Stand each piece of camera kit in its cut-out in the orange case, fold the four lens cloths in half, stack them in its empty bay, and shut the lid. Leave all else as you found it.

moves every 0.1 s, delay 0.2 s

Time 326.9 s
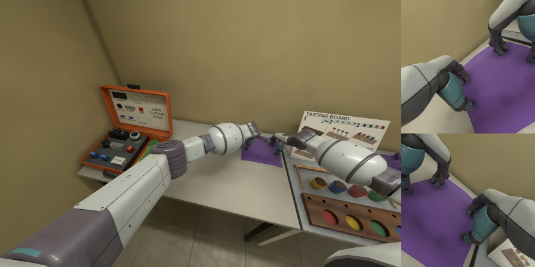C545 R622675390500600500505500600055t520519653i530597655m506592654e658589260 L582675400500600500461500408055t521481653i530405654m506407655e473598319 E495545

Ri500499500m500496501 Lt501495500i500505500m500506500
Rt501506500m500495500 Lt500495500i500506500m500505500
R501505500m500494500 Lt501500500m500504500
Rt501506500m500494500 Li500505500m500505500
Rt501506500m500495500 L500505500i500505500m500506500
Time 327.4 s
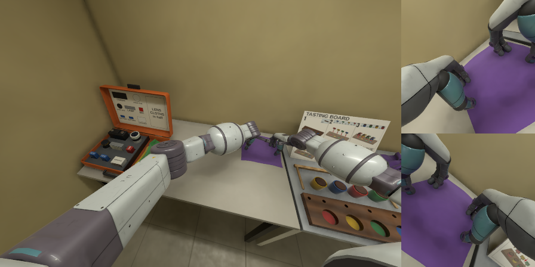C545 R622675390500600500505500600050t520520653i530596655m506585655e658589260 L582675400500600500461500408047t521479653i529411655m506413655e473598319 E495545

Rt501507500m500494500 L500505500i500506500m500505500
Rm500494500 Li500505500m500500499
Rt501503500m500494500 L500506500i500506500
Rm500494499 Li500506500
Rt501505499i500498499m500498499
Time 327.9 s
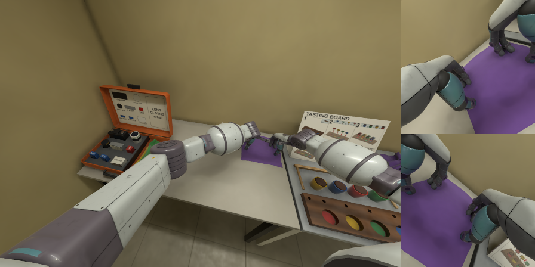C545 R622675391500600500505500600044t521522654i530596655m506577655e658589260 L582675400501600501461501408043t521480653i529418655m506415654e473599319 E495545

Rt501510498i500495499m500498498 Lt500495500i500503499m500501500
Rt501512498i500493499m500499499 Lt500491499i500505498m500502500
Lt501489499i500507498m500503500
L500505500
R500505500t500504500i500495500m500499500 Lt501490499
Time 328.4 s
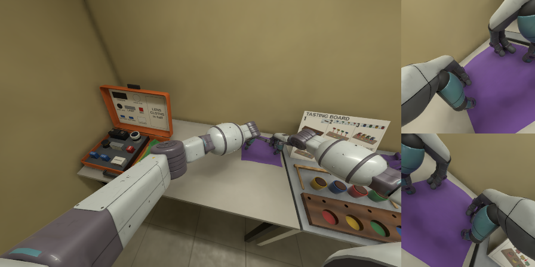C545 R622675391500600500505500600032t522531652i530593654m506574653e658589260 L582675399501600500461500408038t521478653i529422654m506416654e473599319 E495545

Rt500504500i500495500m500498500 Lt501490499i500503499m500502499
Ri500495500 Li500503499
R500506500t500505499i500494499m500498500 L499505501m500503500
Rt500506499i500494499m500498500 Lt501493499i500502500
L500506502t501493499i500502500
